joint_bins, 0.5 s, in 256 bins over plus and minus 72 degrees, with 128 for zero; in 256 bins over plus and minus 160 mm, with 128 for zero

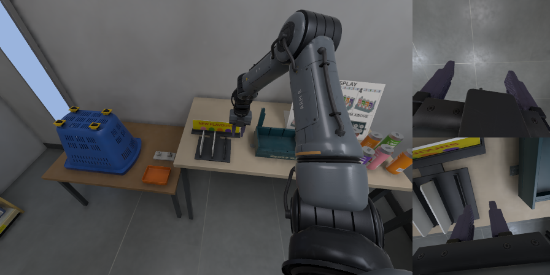R joints -22 129 -49 90 -14 35 4, 259 -726 920, 0 0 -100, -98 -22 0, 30. L joints 28 -5 -9 68 0 -96 9, 584 153 746, 0 0 -100, 0 -100 0, 94. Torso joints 387. Base. Head -70 45. Camera 187 -77 1523, 24 -67 -71, -94 -34 0

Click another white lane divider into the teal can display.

102 129 163 117 120 130 140 80 128 128 128 128 128 128 128 255 129 128 128 128 128 128
